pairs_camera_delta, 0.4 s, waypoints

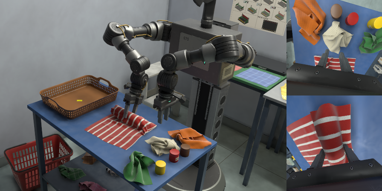R -75 105 1740, -26 94 23, 59 -3 81, 59. L 94 112 1529, -6 88 47, -69 30 -66, 34. Base. Camera 947, 7 -88 -47

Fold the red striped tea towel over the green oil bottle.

R: position x=+4 y=-4 z=+2 rotation rx=-0.1 ry=+0.0 rz=+0.1 grip=-10 | L: position x=+0 y=+0 z=+0 | base forward=+0 left=+0 turn_left=+0.0
